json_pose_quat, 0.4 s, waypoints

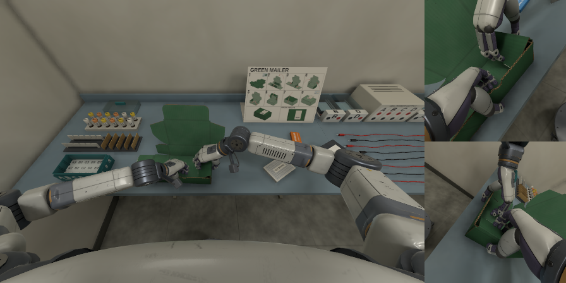R 438 22 52, 2 6 -100, 4 100 6, 46, tips 15 19 124, 21 80 125, 4 82 124, -12 77 122, -28 77 109. L 401 137 18, -8 -7 -99, -91 42 5, 46, tips 15 -17 124, 20 -80 125, 4 -76 123, -12 -76 121, -27 -77 109. Base. Head 0 52. Camera 119 0 637, 62 0 -78, 0 -100 0
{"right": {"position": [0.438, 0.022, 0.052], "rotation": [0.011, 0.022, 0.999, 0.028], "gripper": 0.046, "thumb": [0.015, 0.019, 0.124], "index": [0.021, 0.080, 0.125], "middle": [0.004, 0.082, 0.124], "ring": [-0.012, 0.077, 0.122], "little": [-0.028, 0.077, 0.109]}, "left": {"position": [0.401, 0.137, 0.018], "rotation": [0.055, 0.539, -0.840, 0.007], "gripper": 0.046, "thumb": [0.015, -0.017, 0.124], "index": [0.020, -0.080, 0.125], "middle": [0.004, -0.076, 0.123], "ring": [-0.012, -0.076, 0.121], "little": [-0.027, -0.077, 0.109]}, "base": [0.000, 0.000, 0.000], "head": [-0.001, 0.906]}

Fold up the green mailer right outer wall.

{"right": {"position": [0.439, 0.008, 0.035], "rotation": [0.002, 0.023, 0.999, 0.031], "gripper": 0.031, "thumb": [0.015, 0.023, 0.123], "index": [0.021, 0.074, 0.125], "middle": [0.004, 0.078, 0.125], "ring": [-0.012, 0.078, 0.122], "little": [-0.028, 0.076, 0.109]}, "left": {"position": [0.398, 0.138, 0.005], "rotation": [0.068, 0.539, -0.840, -0.009], "gripper": 0.048, "index": [0.021, -0.082, 0.126], "middle": [0.004, -0.078, 0.125]}, "head": [-0.003, 0.907]}
